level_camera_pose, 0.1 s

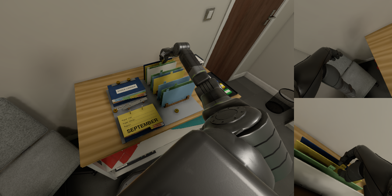R 118 495 761, -10 97 23, -39 -25 89, 6, tips 15 37 124, 24 58 126, 6 58 126, -10 41 66, -22 39 59. L -465 221 234, 0 100 0, 62 0 -79, 96, tips 15 12 123, 21 -106 124, 4 -106 125, -13 -107 122, -28 -104 102. Base. Head -38 50. Camera 662, 0 77 64, 100 0 0
R529624440490597523461475589006t500500500i500500500m500500500r500500500l500500500 L384555309500600500562500421096t500500500i500500500m500500500r500500500l500500500 B500500500 E500500

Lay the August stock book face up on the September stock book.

R529626440491597522461476589008t500498500i499501500 L384555308
